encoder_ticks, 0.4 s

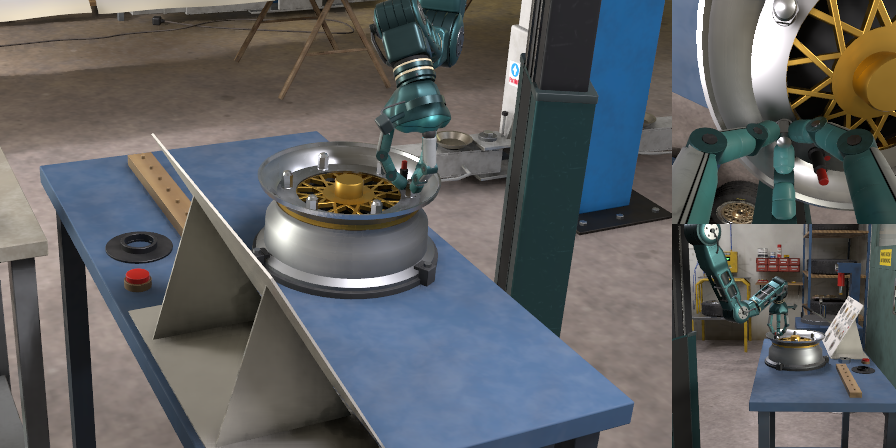R joints -73 20 99 26 -88 143, 163 439 132, 0 -1 -100, 45 -89 1, 10, tips 0 -13 151, 12 7 151, -11 7 151. Torso joints 824. Base. Camera 265 2001 813, 1 -90 -44, -100 -3 4
1218,2274,3170,2349,1045,3674,10,0,-13,151,12,7,151,-11,7,151,824,0,0,2048

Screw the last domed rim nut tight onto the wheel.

1184,2252,3227,2209,1093,3883,11,0,-15,151,13,7,152,-12,7,151,824,0,0,2048
